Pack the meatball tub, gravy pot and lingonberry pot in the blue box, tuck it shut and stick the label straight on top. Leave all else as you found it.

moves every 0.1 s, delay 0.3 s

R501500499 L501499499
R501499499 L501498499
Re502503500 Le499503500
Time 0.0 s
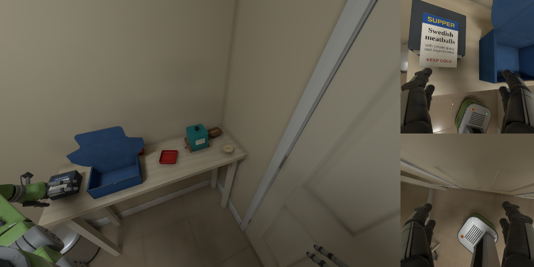C539 R606661266513592536554524419126t518426647i518574647m482574647r482426647e529635237 L335661337515587548587465535126t518574647i518426647m482426647r482574647e394614272

Re503507500 Le499508501
Re504509501 Le499510501
R501501499e504507501 Le498508501
Re503505501 L501499499e499505501
Re502503501 Le499503501
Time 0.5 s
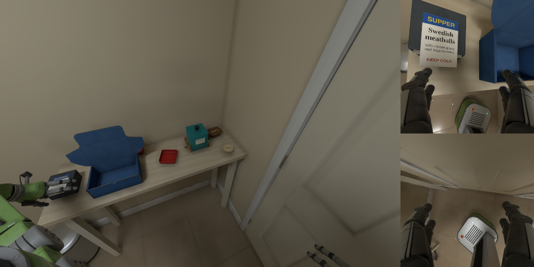C539 R606658266513592536554524419126t518426647i518574647m482574647r482426647e530635237 L335659337515587547587465535126t518574647i518426647m482426647r482574647e394614272

hold
hold
hold
hold
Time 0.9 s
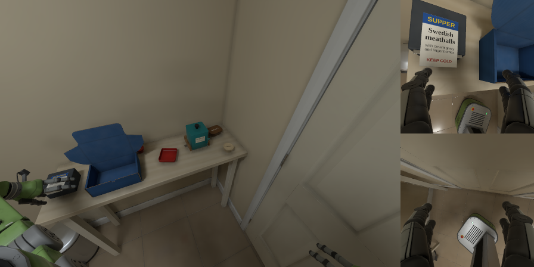C539 R606656266513592536554524419126t518426647i518574647m482574647r482426647e531634237 L335657337516587547587465535126t518574647i518426647m482426647r482574647e394613272

R504500505499501500500 L505495498500501501500t500496500i500504500m500504500r500496500
R508500512497503500500 L511491498500503501500t500490500i500510500m500510500r500490500
R512500523496506500500e517503493 L523489501499505501500i500507501m500507501r500493501
R514500533495508498500e522502495 L534487507499507502500t500494502i500510503m500510503r500490503
R513499542495509496500 L544486512499509503500t500503500i500501500m500501500r500499500
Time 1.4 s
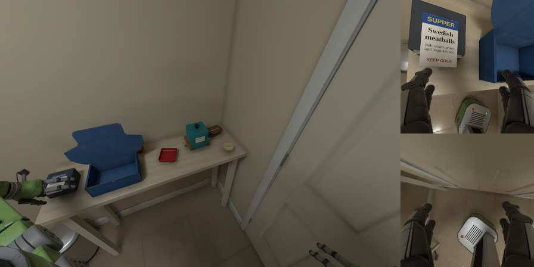C539 R607656268513593535553523418126t518426647i518574647m482574647r482426647e534635236 L337655337515587547588466534126t518571647i518429647m482429647r482571647e395614272

R509499548495509495500 L549486515499511503500t500500499i500501499m500501499r500499499
R504499552496510494500 L551486517499511502500t500499499i500499498m500499498r500501498
R498499554498510492500 L551487517498511502500t500496500i500502499m500502499r500498499e523504507
R491500554499510489500 L551487516498511502500t500491502i500513502m500513502r500487502e523503507
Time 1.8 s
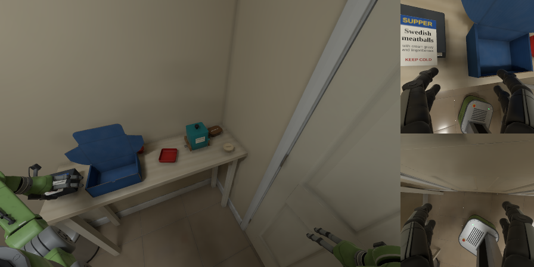C539 R612657283520595525543515411126t518426647i518574647m482574647r482426647e544637236 L352651340517588544592470524113t518566648i518437648m482437648r482563648e405617273

R485500554500510487500 L551487517499511502500t500498500i500501500m500501500r500499500e523500507
R481500550501509485500e504504511 L551487517500512502500t500495500i500508501m500508501r500492501e521498507
R478501545502508484500e500502516 L551487516499512502500t500503499i500495499m500495499r500505499e521497507
R477501539503506483500e497505514 L551487516499511503500r500505499e520495508
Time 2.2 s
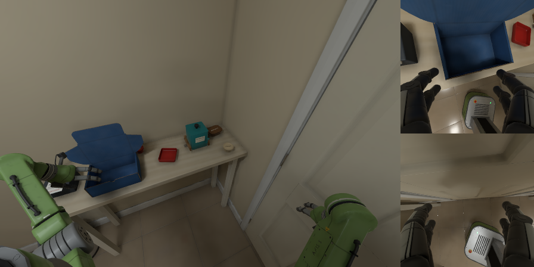C539 R610655306536592516531505405126t518426647i518574647m482574647r482426647e551639244 L373644347519590540596475510100t518559648i518443648m482443648r482557648e415617275

R479500532505505482500e495507510 L551487517500511503500e520496508
R481498526506503482500e494507506 L552486517500511502500
R482497521507501482500 L552486517500511502500i500499499m500499499
R483496518507500482500 L551487516500511503500
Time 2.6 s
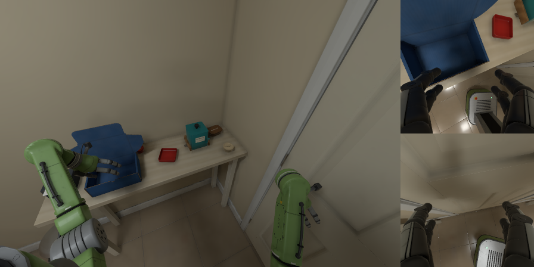C539 R602656325558580513520501402126t518426647i518574647m482574647r482426647e550641250 L395639355521591536598480495105t518561647i518440647m482440647r482560647e424616278

R485495516508499482500 L551487516500511503500
R487494514510498483500 L551487516501511503500
R488492513511496484500 L551486516501511502500
R488491513511495485500 L550487516501511502500
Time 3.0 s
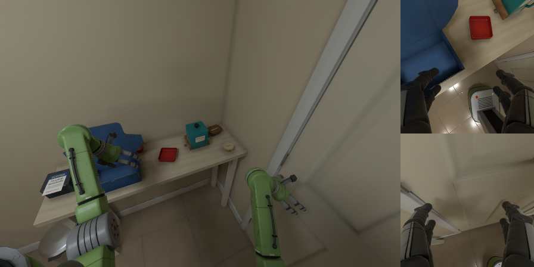C539 R594653334578560518519505402126t518426647i518574647m482574647r482426647e548643250 L416633362522592532597485479106t518562647i518439647m482439647r482561647e432613282

R488490513512494486500 L551486516501511503500
R489490512513493487500 L550487516501511503500
R489490512513492488500 L550486516502511503500
R489489512513490490500 L550486515502510503500
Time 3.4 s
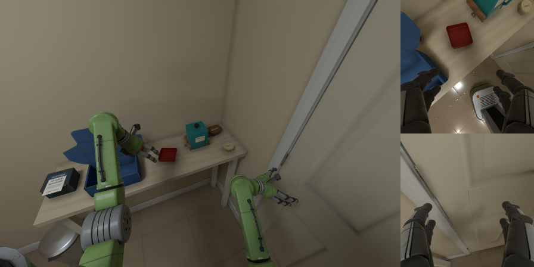C539 R589649341588536530526515405126t518426647i518574647m482574647r482426647e547645248 L438628369522593529592489463107t518562647i518439646m482439646r482562647e440608287

R488489512513489491500e501501493 L551486515502510502500e521491520
R488490512513488492500e501499494 L551486515502511502500e522491522
R487491513513487493500 L549486515502511503500
R486492512513485495500 L545487514502510503500
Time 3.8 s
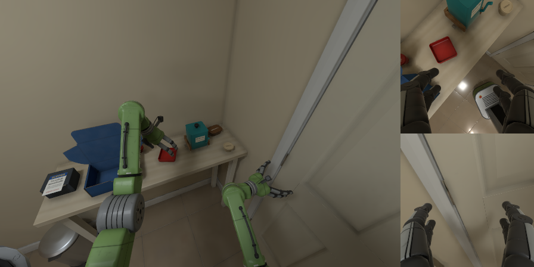C539 R584644347588515546541527413126t518426647i518574647m482574647r482426647e547647243 L460623377522594527586494449107t518562647i518439646m482439646r482562647e449603295

R486493512512484496500 L539489511502508502500
R486494513510483497500 L528492507502505500500
R485495513508482498500 L516494504
R484496512507482499500 L506497501501501500500
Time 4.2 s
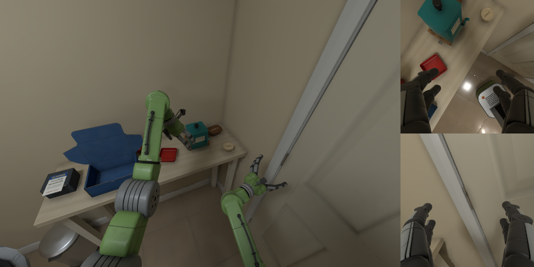C539 R578640354577497563560538429126t518426647i518574647m482574647r482426647e548647238 L480618383522594525577499436107t518562647i518439646m482439646r482562647e458598302

R485498511506481499500 L501498499
R485501511504480500500
R486502511502480500500
R487503510501481500500
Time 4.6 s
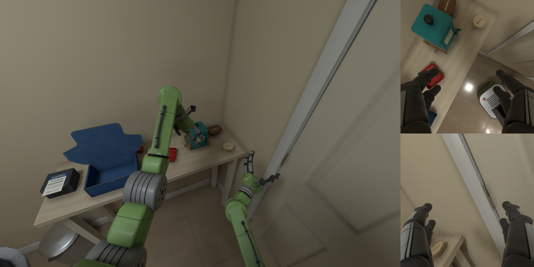C539 R571638360559487580576544452126t518426647i518574647m482574647r482426647e549648233 L486616385522594525575500434107t518562647i518439646m482439646r482562647e460596304

R488504510499481499500
R489503509498481498500
R490503507497482497500
R492502505497483496500
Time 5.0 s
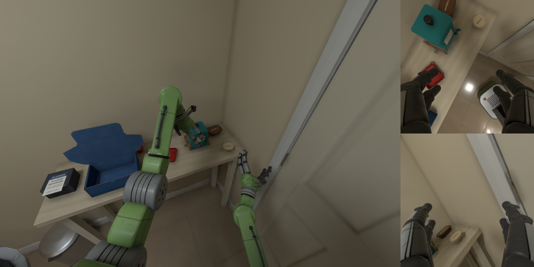C539 R564640366534485593586545476126t518426647i518574647m482574647r482426647e549648230 L486616385523594526575500434107t518562647i518439646m482439646r482562647e460596304

R494502503497483495500
R494502502497484493500
R494501500497484492500
R493500497496484490500
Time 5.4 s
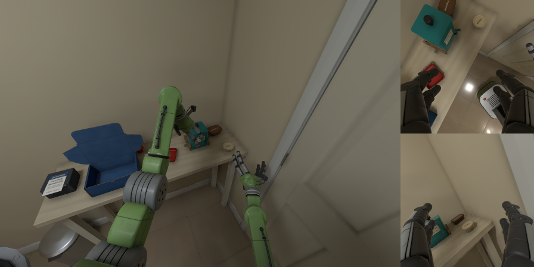C539 R559641369508488599592540498126t518426647i518574647m482574647r482426647e547650230 L486616385523594526575500434107t518562647i518439646m482439646r482562647e460596304

R492501495496484489500
R490502493496484489500
R489502492496484489500
R487504490495485488500
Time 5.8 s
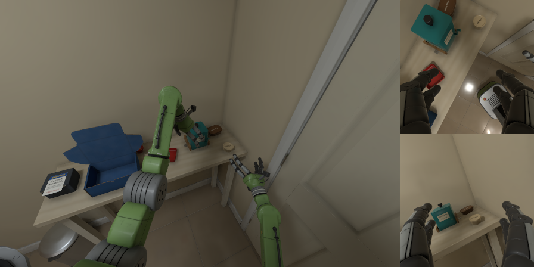C539 R555642369483494598594528518126t518426647i518574647m482574647r482426647e546650233 L486616385523594526575500434107t518562647i518439646m482439646r482562647e460596304

R486506489494486488500
R484507488492486488500
R482509487491487488500
R482512486489488488500
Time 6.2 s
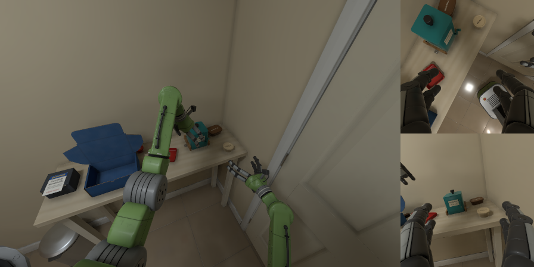C539 R550645365462505592592514537126t518426647i518574647m482574647r482426647e547650236 L486616385523594526575500434107t518562647i518439646m482439646r482562647e460596304

R481514485488489489500
R481514485486492489500
R480514484485494489500
R481512483484497489500
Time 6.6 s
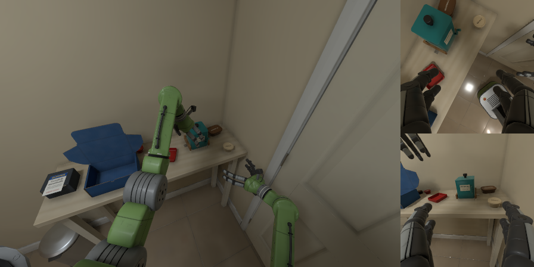C539 R542650360449525582585505552126t518426647i518574647m482574647r482426647e548649237 L486616385523594526575500434107t518562647i518439646m482439646r482562647e460596304

R481510482484500489500
R481507482485504489500
R482502482487507490500
R484496483489509492500
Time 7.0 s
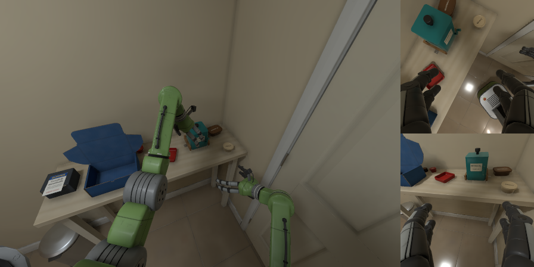C539 R534657353450550570583504556126t518426647i518574647m482574647r482426647e548648237 L486616385523594526575500434107t518562647i518439646m482439646r482562647e460596304

R486493486492511494500
R490492490496509496500
R493493493499506498500
hold
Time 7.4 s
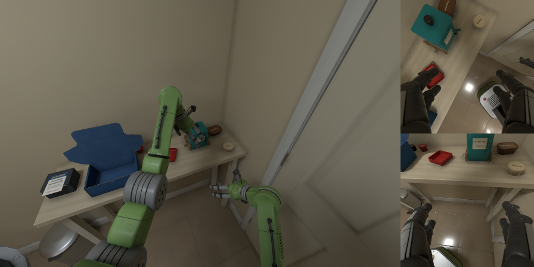C539 R527658346465568564589502546126t518426647i518574647m482574647r482426647e548646235 L486616385523594526575500434107t518562647i518439646m482439646r482562647e460596304

R499499498500501500500
R500499499
hold
hold
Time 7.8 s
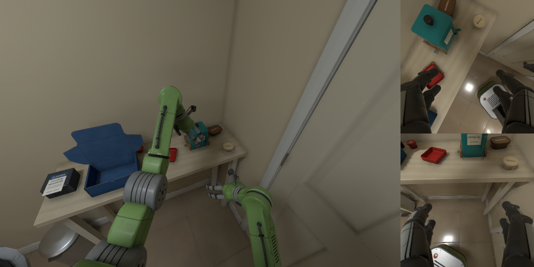C539 R525656344473571565592500539126t518426647i518574647m482574647r482426647e549646234 L486616385523594526575500434107t518562647i518439646m482439646r482562647e460596304

hold
L499499498
R499499498
hold
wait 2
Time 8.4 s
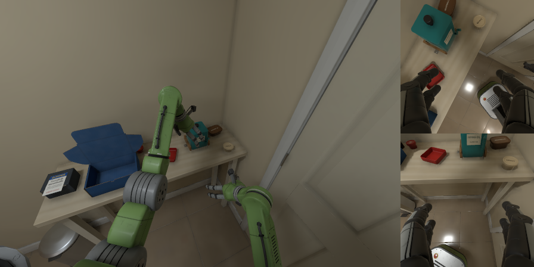C539 R525656343473571565592500538126t518426647i518574647m482574647r482426647e549646234 L486616385523594526575500434107t518562647i518439646m482439646r482562647e460597304

B502500499
B507502497
B515504493
L499500501 B523506489
B531507485
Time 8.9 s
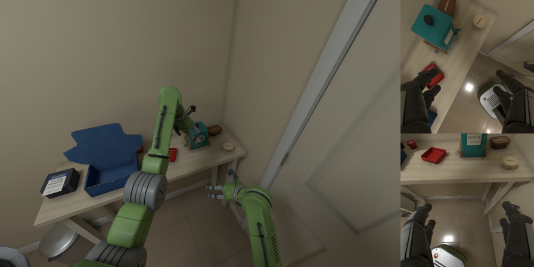C539 R525655344473571565592500538126t518426647i518574647m482574647r482426647e548646235 L486616385523594526575500434107t518562647i518439646m482439646r482562647e460597305

B538508483
B543509480
B548511477
B552512475
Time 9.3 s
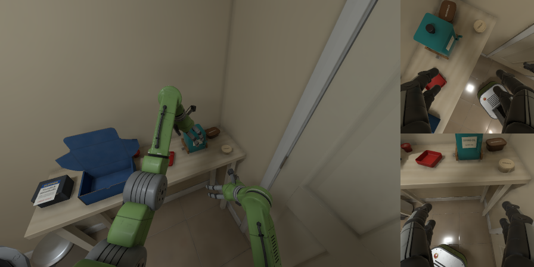C539 R525655344473571565592500538126t518426647i518574647m482574647r482426647e548646237 L486615386523594526575500434107t518562647i518439646m482439646r482562647e461596308

B554512475
B555512475
B555512474
B555512474
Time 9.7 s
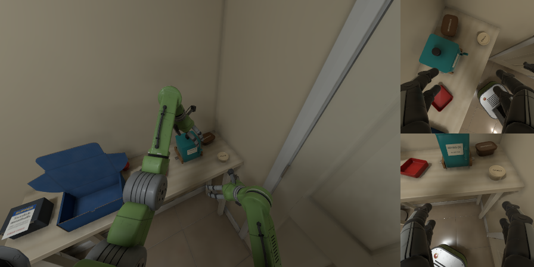C539 R525655344473571565592500538126t518426647i518574647m482574647r482426647e548646237 L486616385523594526575500434107t518562647i518439646m482439646r482562647e461596308

B552511476
B548510478
B544510479
B538509482
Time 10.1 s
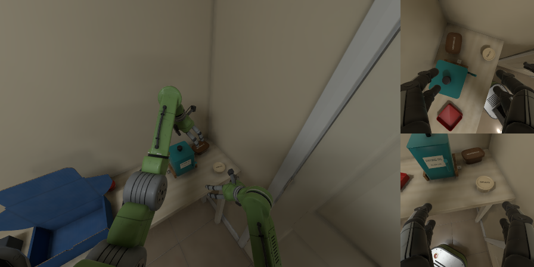C539 R525656343473571565592500538126t518426647i518574647m482574647r482426647e548646235 L486616385523594525575500434107t518562647i518439646m482439646r482562647e461596306

B531507485
B524505489
B517504492
B508502496
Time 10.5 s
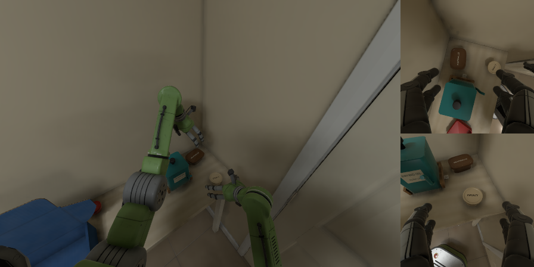C539 R525656342473571565592500538126t518426647i518574647m482574647r482426647e549646233 L486616384523594525575500434107t518562647i518439646m482439646r482562647e461596304

hold
hold
hold
hold
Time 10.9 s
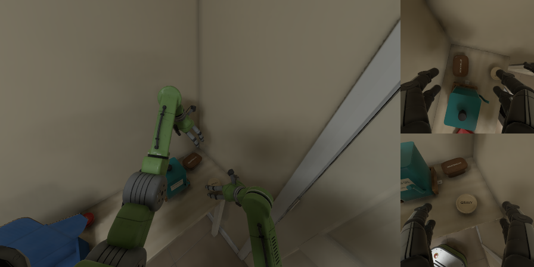C540 R525656342473571565592500538126t518426647i518574647m482574647r482426647e549646231 L486616384523594525575500434107t518562647i518439646m482439646r482562647e460596302

hold
hold
hold
hold
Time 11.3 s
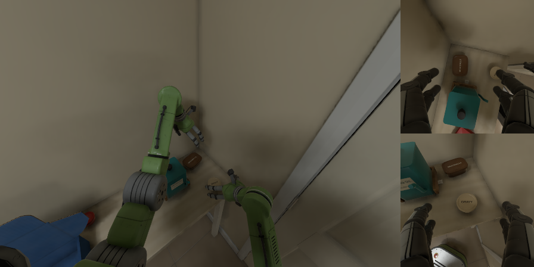C539 R525655344473571565592500538126t518426647i518574647m482574647r482426647e548646234 L486615385523594526575500434107t518562647i518439646m482439646r482562647e460596304

L500499497
L500504499
L499512503
L499524507
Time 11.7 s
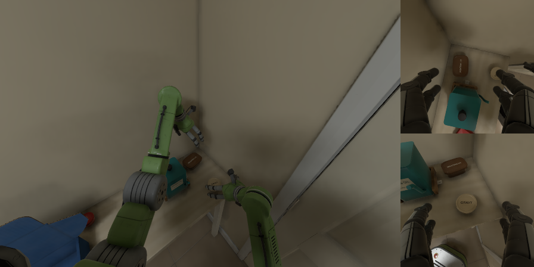C539 R525655343473571565592500538126t518426647i518574647m482574647r482426647e549646233 L486616385523594526575500434107t518562647i518439646m482439646r482562647e460596303

L498535510
L498544512
L498548513
L498551513
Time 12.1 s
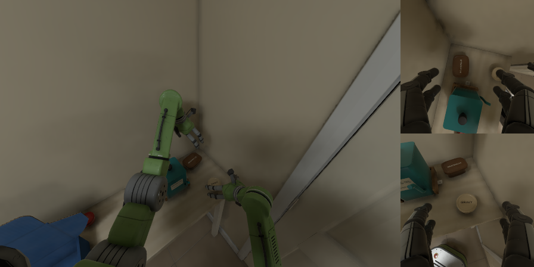C539 R525655343473571565592500538126t518426647i518574647m482574647r482426647e548646234 L486623387523594525575500434107t518562647i518439646m482439646r482562647e460602304

L498550513
L499547512
L499539509
L500529505
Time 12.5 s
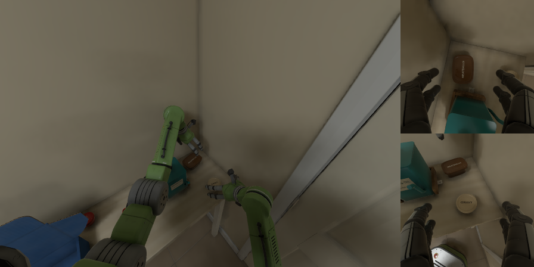C539 R525655343473571565592500538126t518426647i518574647m482574647r482426647e549646233 L485645393523594525575499434107t518562647i518439646m482439646r482562647e459610305

L500517501
L500507499
hold
hold
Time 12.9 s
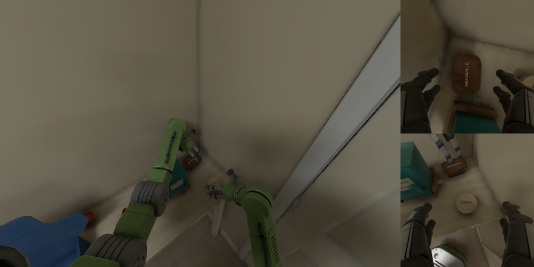C539 R525655343473571565592500538126t518426647i518574647m482574647r482426647e549646233 L485660397523594525575500434107t518562647i518439646m482439646r482562647e459613306

hold
hold
hold
L501503500
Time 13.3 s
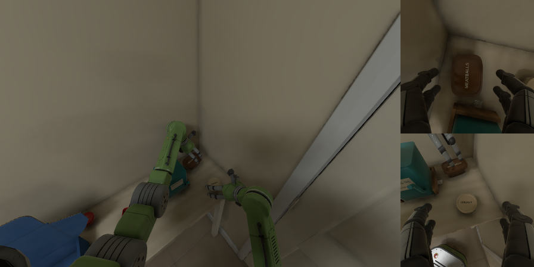C539 R525655343473571565592500538126t518426647i518574647m482574647r482426647e549646233 L485661397523594526575500434107t518562647i518439646m482439646r482562647e459614305

L501509500
L502517501
L502523502
L502525502
L501525500
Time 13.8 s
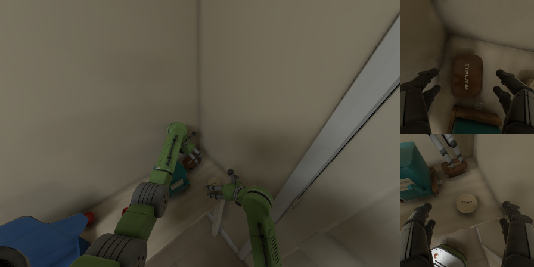C539 R525655343473571565592500538126t518426647i518574647m482574647r482426647e549646234 L485665398523594525575500434107t518562647i518439646m482439646r482562647e459614306

L500519499
L499511498
L499504498
L500501499
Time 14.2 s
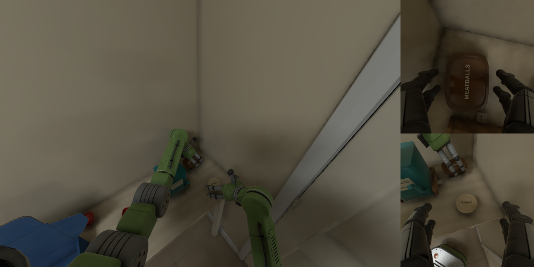C539 R525655343473571565592500538126t518426647i518574647m482574647r482426647e549646233 L486676398523594525575500434107t518562647i518439646m482439646r482562647e460616306

hold
hold
Rt500503500i500497500m500497500r500503500 Lt500497500i500503500m500503500r500498500
Rt500508500i500492500m500492500r500508500 Lt500491500i500509500m500509500r500493500
Rt500512500i500488500m500488500r500512500 Lt500488500i500513500m500513500r500489500
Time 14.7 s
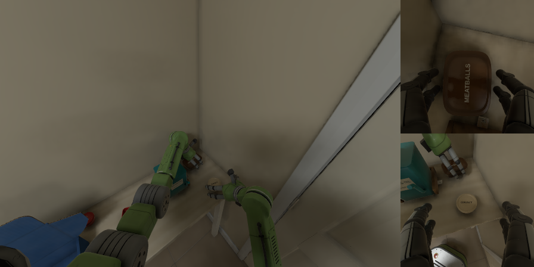C539 R525655343473571565592500538126t518426647i518574647m482574647r482426647e549646233 L486677399523594526575500434107t518561647i518439646m482439646r482562647e460616306

Rt500510500i500489500m500489500r500511500 Li500513500m500513500r500489499
Rt500507500i500489500m500489500r500511500 Lt500495499i500506500m500506500r500489499
Rt500506500i500496500m500496500r500504500 Lt500508500i500500501m500506500r500495500
Rt500505500i500496500m500496500r500504500 Lr500494500
Rt500497500i500496500m500496500r500504500 Lt500496500i500511500m500510500r500490500
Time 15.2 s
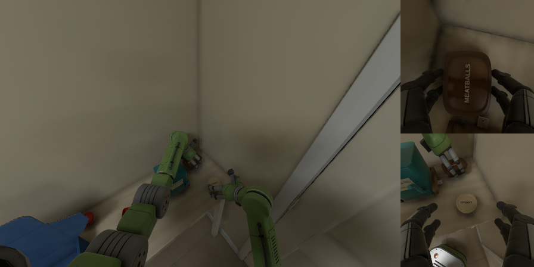C539 R525655343473571565592500538105t518439647i518560647m482560647r482440647e549646233 L486677399523594526575500434087t518552647i518449646m482452646r482550646e460617306

Rt500502501i500486500m500486500r500514500 Lt500484500i500522498m500520498r500479498
Rt500501500i500499500m500499500r500501500 Lt500478499i500530496m500528496r500471496
Rt500506500i500496500m500496500r500504500 Lr500470496
Rt500502499i500506499m500506499r500494499 Li500528497
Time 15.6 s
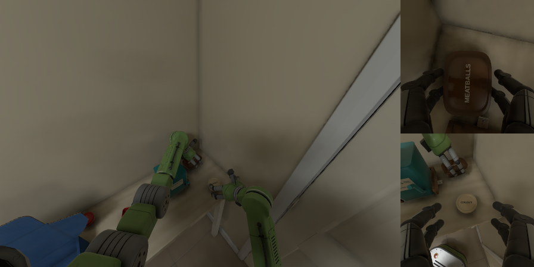C539 R525655343473571565592500538096t518442647i518554647m482554647r482446647e549646233 L486677399523594526575500434087t518553647i518451647m482455646r482547646e460617306

L500497499t500483500
L500493498e500502499
Ri500502500m500502500r500498500 L501486497501498500500r500471496e501502498
L504474495500496500500e503499496
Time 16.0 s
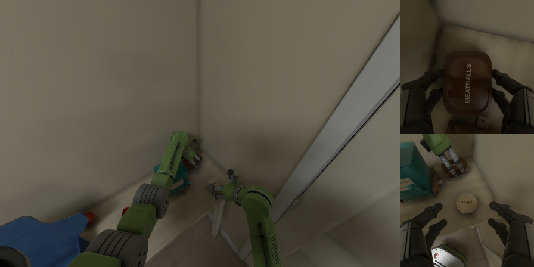C539 R525655343473571565592500538088t518447647i518551647m482551647r482449647e549646233 L486677398523594525575500434083t518552647i518452646m482456646r482546646e460616306

L507462492500496500500e504496497
L510453489500495500500
L512449487500494500500
L513447487500493500500
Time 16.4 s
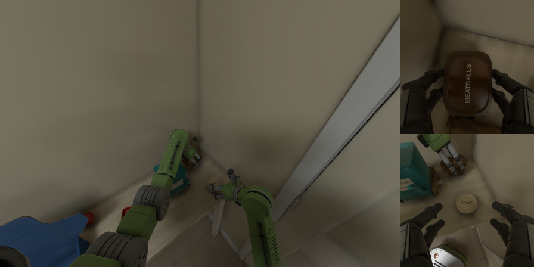C539 R525655343473571565592500538092t518446647i518554646m482554646r482446646e549646233 L487669397522594527577500436083t518552647i518452646m482456646r482546646e461617304

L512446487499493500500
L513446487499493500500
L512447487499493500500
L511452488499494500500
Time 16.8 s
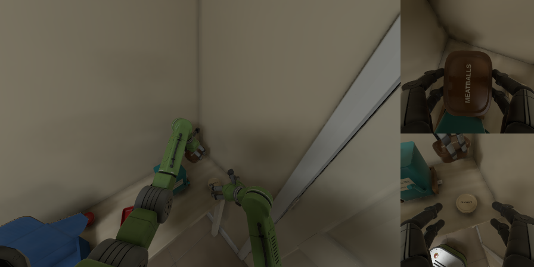C539 R525656343473571565592500538092t518446647i518554646m482554646r482446646e548646233 L492648392519594529583501444083t518552647i518452646m482456646r482546646e464612302

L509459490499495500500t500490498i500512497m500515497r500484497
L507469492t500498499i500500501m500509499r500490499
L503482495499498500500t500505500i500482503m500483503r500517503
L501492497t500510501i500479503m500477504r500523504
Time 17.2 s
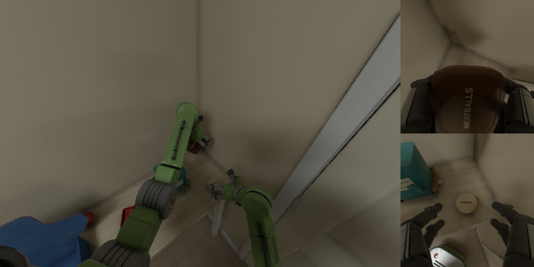C539 R525656343473571565592500538092t518446647i518554646m482554646r482446646e548646233 L497627388516594531588501452042t518536647i518477644m482474644r482527644e468602302

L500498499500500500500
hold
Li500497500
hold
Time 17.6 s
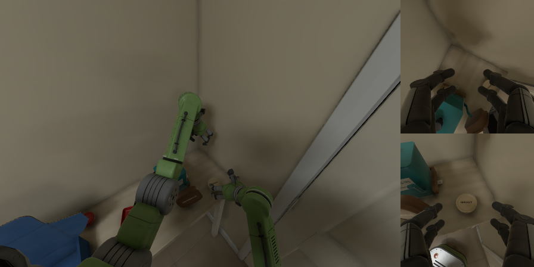C539 R525656343473571565592500538092t518446647i518554646m482554646r482446646e548646234 L499620386515594530589500454062t518540646i518462647m482462647r482537647e468599303

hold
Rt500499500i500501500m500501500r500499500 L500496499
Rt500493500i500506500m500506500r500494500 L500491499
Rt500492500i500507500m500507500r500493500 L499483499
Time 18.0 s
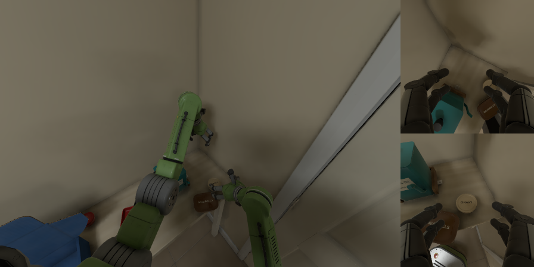C539 R525656343473571565592500538092t518446647i518554646m482554646r482446646e548646233 L499621386515594531589500454069t518543647i518458647m482458647r482542647e468599303

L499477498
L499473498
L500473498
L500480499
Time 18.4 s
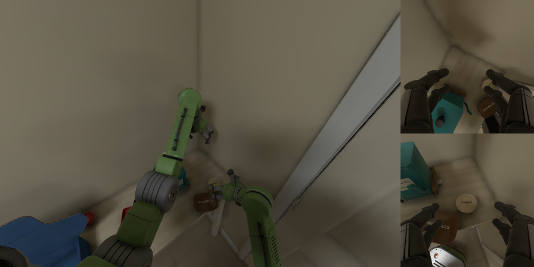C539 R525656343473571565592500538106t518439647i518561647m482561647r482439647e548646233 L498614386516594531589500454069t518543647i518458647m482458647r482542647e469595304

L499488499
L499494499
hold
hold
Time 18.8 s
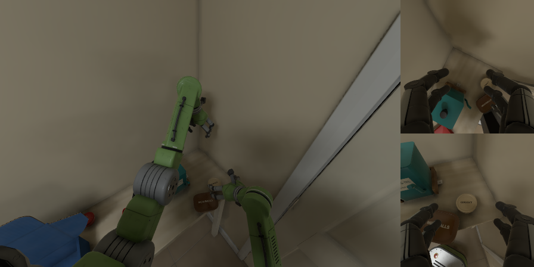C539 R525656343473571565592500538107t518438647i518561647m482561647r482439647e548646233 L498606387515594531589500454069t518543647i518458647m482458647r482542647e469588305

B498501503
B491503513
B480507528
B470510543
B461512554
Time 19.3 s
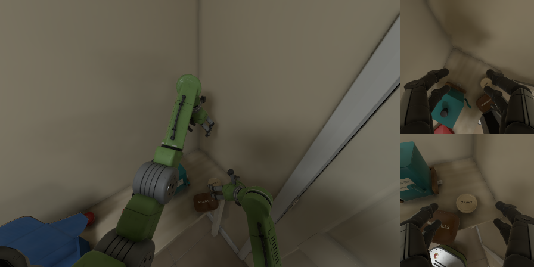C539 R525656343473571565592500538107t518438647i518561647m482561646r482439647e548646232 L498606386515594530589500454069t518543647i518458647m482458647r482542647e468588303

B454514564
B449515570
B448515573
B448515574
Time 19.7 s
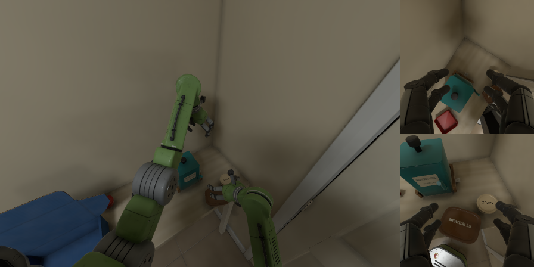C540 R525656342473571565592500538107t518438647i518561646m482561646r482439647e547646230 L498606385515594530589500454069t518543647i518458647m482458647r482542647e465588299

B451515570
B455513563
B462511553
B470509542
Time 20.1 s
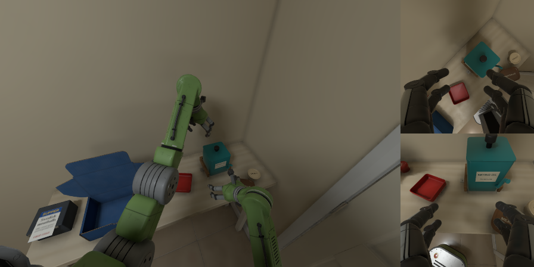C539 R525656343473571565592500538107t518438647i518561646m482561646r482439647e548646232 L499605386516594531589500454069t518543647i518458647m482458647r482542647e467588302

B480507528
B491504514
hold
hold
